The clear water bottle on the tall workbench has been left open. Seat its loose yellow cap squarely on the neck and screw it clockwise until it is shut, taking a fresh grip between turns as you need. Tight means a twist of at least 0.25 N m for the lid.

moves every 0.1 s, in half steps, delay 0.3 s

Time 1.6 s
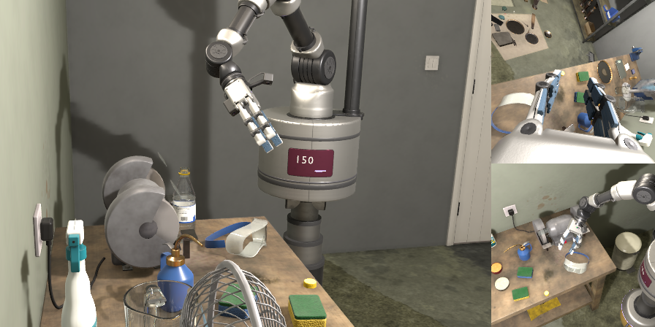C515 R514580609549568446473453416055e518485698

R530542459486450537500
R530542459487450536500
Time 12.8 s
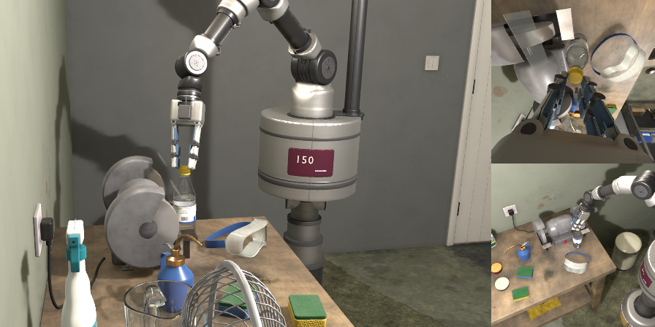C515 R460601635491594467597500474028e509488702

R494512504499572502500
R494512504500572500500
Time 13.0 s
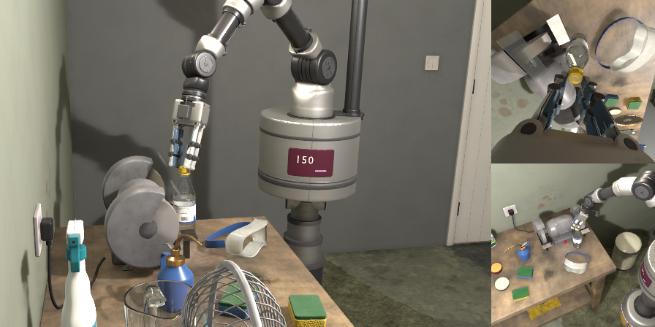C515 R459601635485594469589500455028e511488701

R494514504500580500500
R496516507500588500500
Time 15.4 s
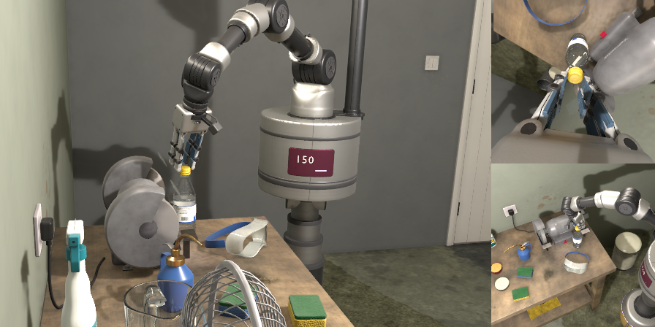C515 R459601639480594528418500443028e512507684

R502544507504536501500
R502544507504534501500
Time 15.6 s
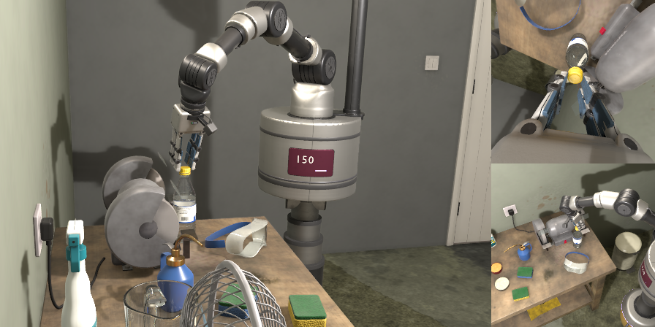C515 R459601639484594531411500454028e511510683

R504544508504536501500
R504544506504536501500
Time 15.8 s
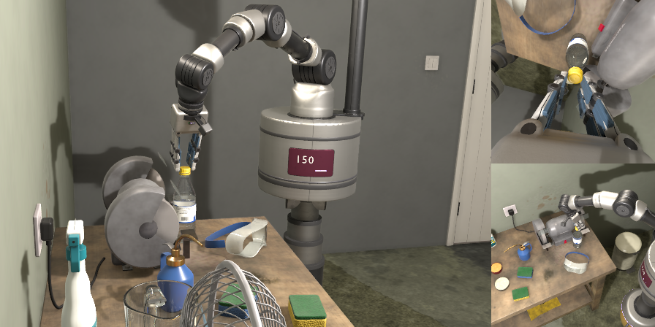C515 R459601639488594532406500465028e510512682

R505544504503532499500
R503544503503524499500
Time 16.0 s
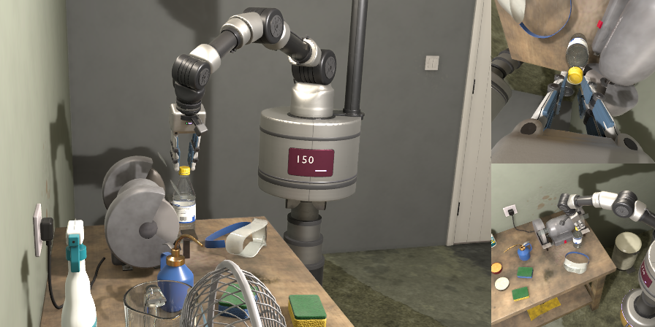C515 R460601640492594533402500478028e508515682

R501544503504514501500
hold
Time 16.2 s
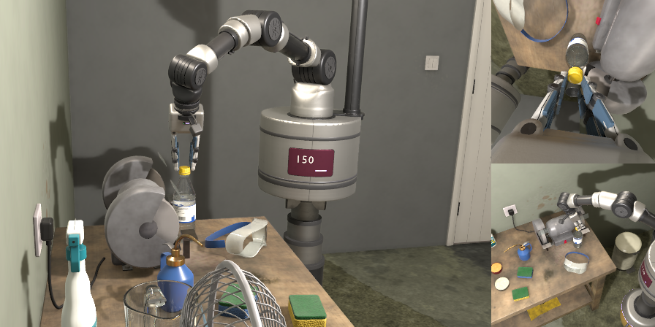C515 R460601640495594534401500486028e508516682

hold
hold
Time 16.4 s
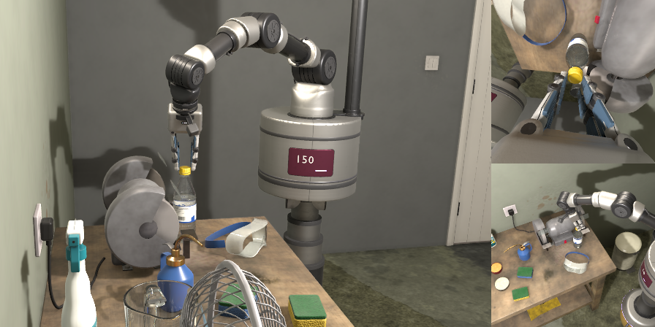C515 R460601640497594534400500492028e507518682

R499530502502504501500
R500518500500504500500
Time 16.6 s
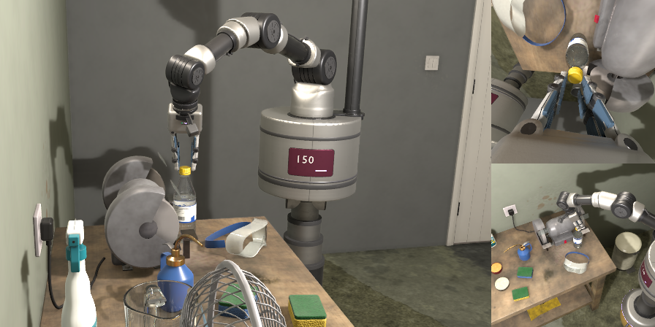C515 R460601640497594534400500493028e507518682

R500508500500504500500
R500502500
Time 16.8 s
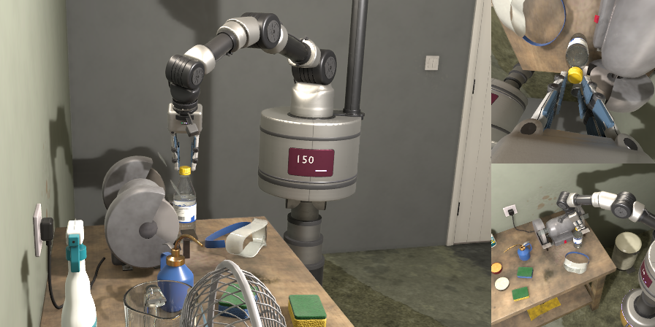C515 R460601640497594534400500493028e507518682

R500500500
hold
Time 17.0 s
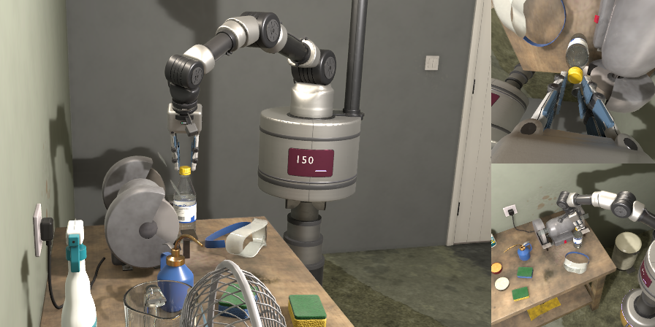C515 R460601640498594534400500494028e507517682

hold
R499500497500500500521
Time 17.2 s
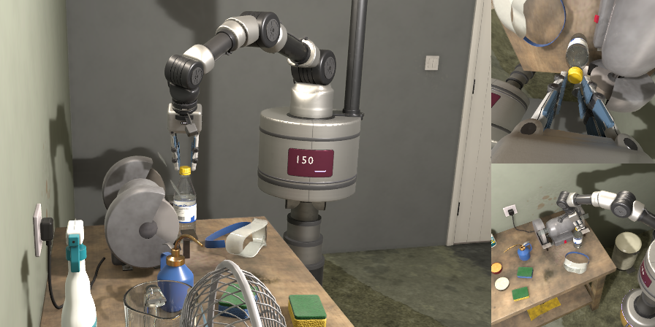C515 R460601640498594534400500495028e507516682

hold
hold
hold
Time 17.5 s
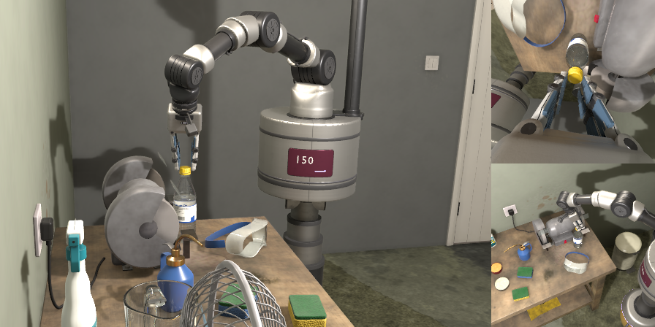C515 R460601640498594534400500495028e507516682

hold
R500500500
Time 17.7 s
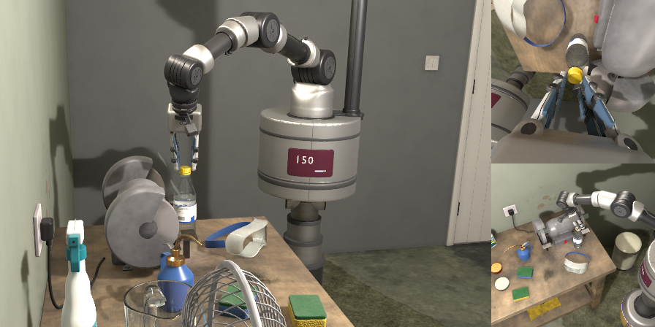C515 R460601640498594534400500495034e507517682

hold
hold
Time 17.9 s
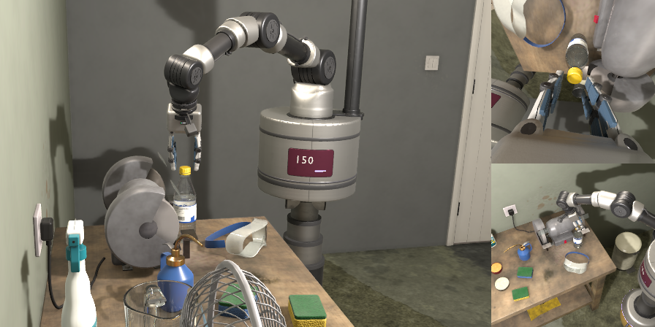C515 R460601640498594534400500495050e507517682

R501482498497500501500
R502464494494500504500
R501454492484496510500
R500458494475494513500
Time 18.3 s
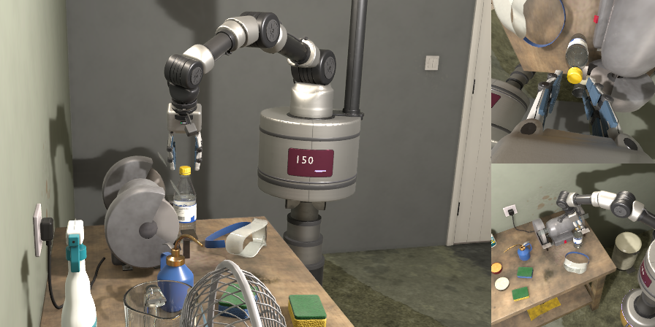C515 R460601640498594534400500495050e507517682

R499460496468494515500
R501462498467494517500
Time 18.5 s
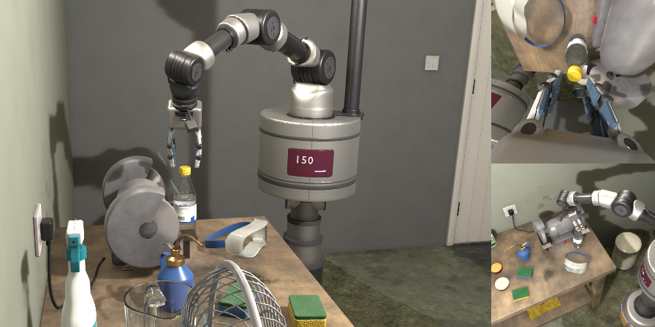C515 R460598639497595533400499495050e507514683

R501466498467494517500
R503468499469494517500
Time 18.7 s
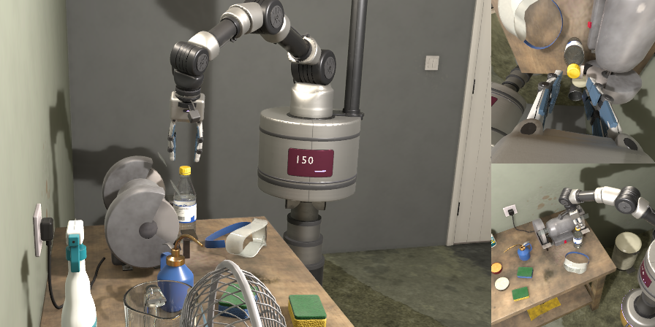C515 R460594639492597525400494493050e510505686

R502470501469494517500
R502468501467492517500
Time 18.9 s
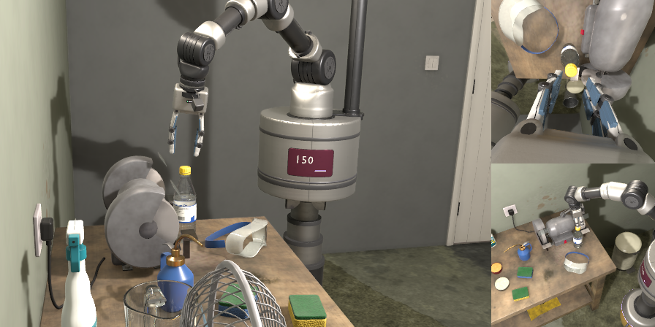C515 R460590638486598513401487492050e513495691

R501468503467492517500
R503468503467494517500
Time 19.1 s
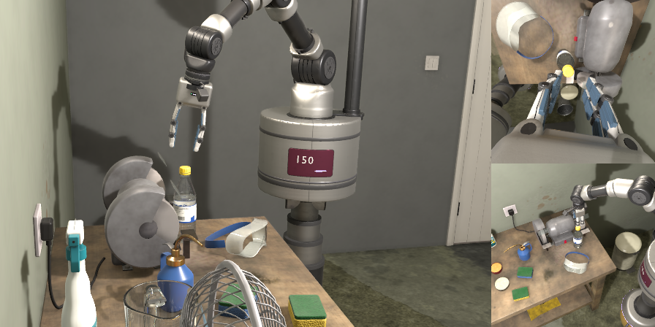C515 R460587638480598502402481492050e516488697

R503470505470494516500
R504468506470494516500
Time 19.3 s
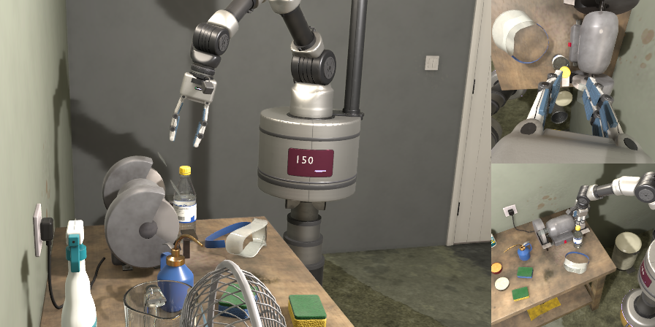C515 R461584638474596490404474492050e519481702

R505466510469492517500
R506466513470494516500
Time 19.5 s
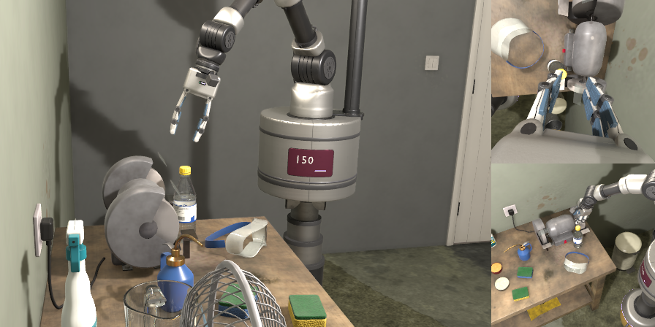C515 R461580639469593479406467493050e522476707

R506472513475494511500
R503478509482496509500
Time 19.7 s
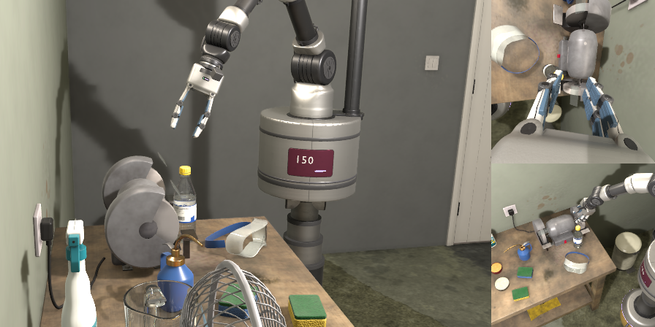C515 R461577639465588468408461495050e525473712

R501488504
hold
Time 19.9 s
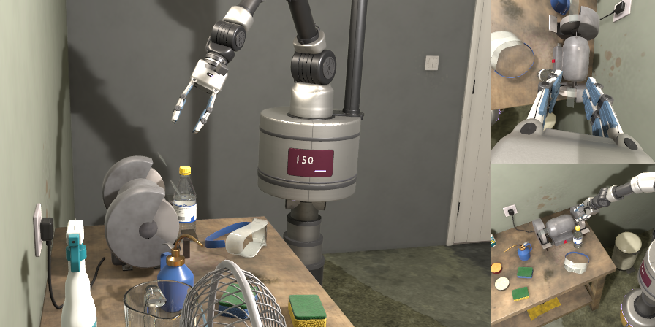C515 R462574641461582458410456497050e528469717

hold
R500502500500500500500
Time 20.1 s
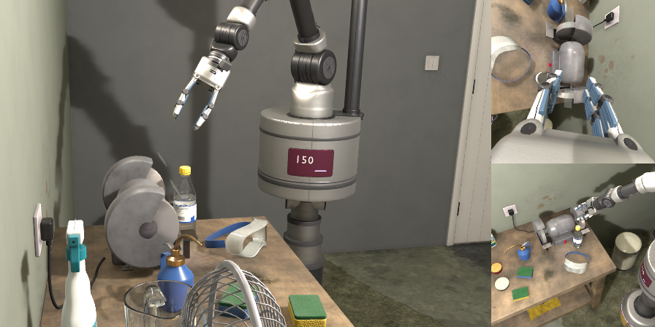C515 R463571642459577452412452499050e529468720

hold
hold
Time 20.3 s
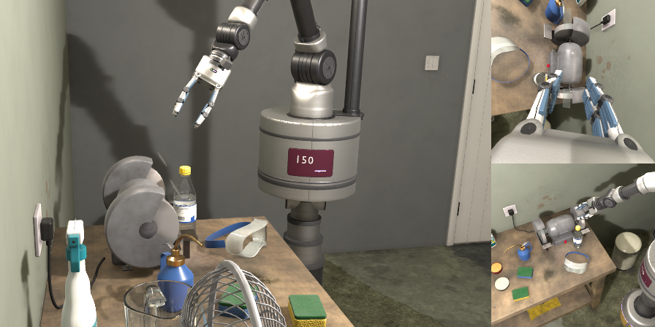C515 R463570642458577451412452499050e530467720

hold
hold
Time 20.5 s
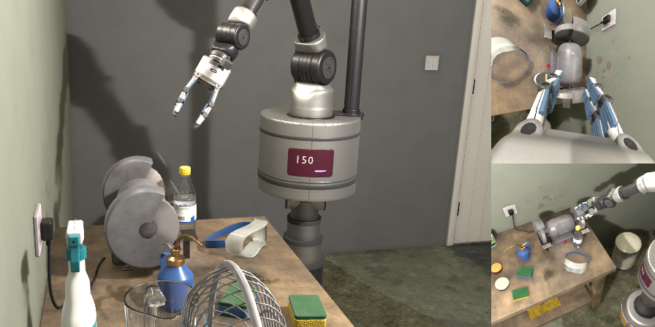C515 R463571642458577451412452499050e530467720

hold
hold
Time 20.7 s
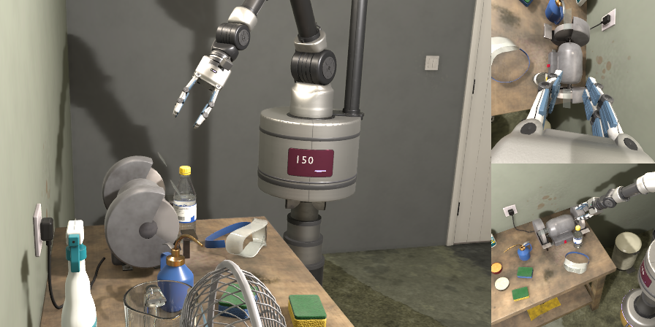C515 R463571642458577451412452499050e530467720

hold
hold
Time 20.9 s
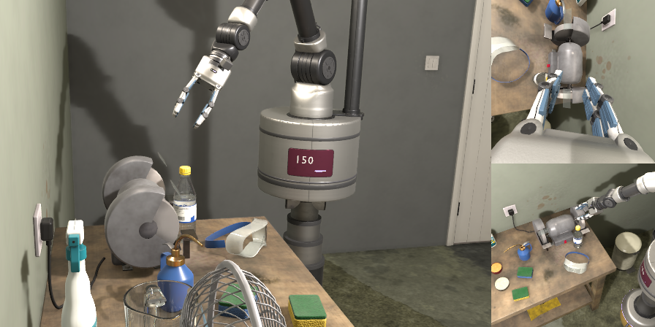C515 R463571642458577451412452499050e530467720

hold
hold
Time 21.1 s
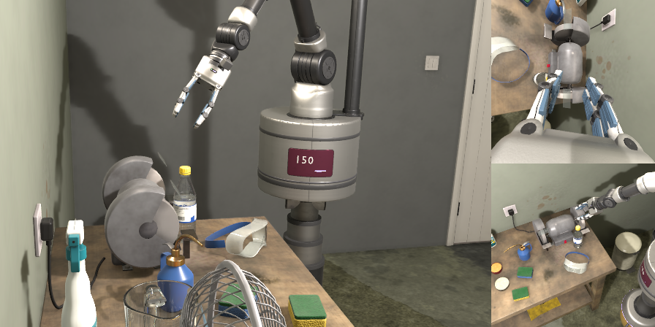C515 R463571642458577451412452499050e530467720

hold
hold
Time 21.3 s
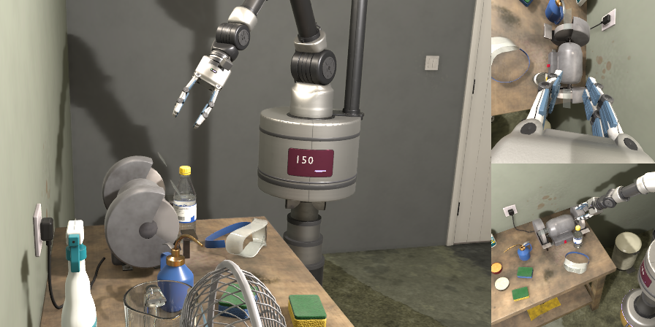C515 R463571642458577451412452499050e530467720

done
